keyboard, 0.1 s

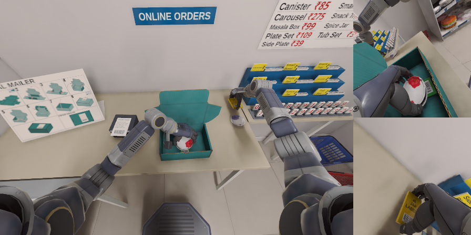R 368 568 599, 5 100 2, -10 -2 100, 84, tips 15 -4 124, 21 95 125, 4 96 125, -13 96 122, -28 92 108. L 39 578 318, 2 100 1, -98 2 -21, 78, tips 14 -2 124, 21 -95 126, 4 -96 125, -13 -91 121, -28 -92 108. Base. Head 0 50. Camera 1471, 0 77 64, 100 0 0

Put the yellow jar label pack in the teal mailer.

R> a5 r17 s11 q3 x15 L> x14 thumb 1 6 0 index 0 -5 0 middle -1 -3 0
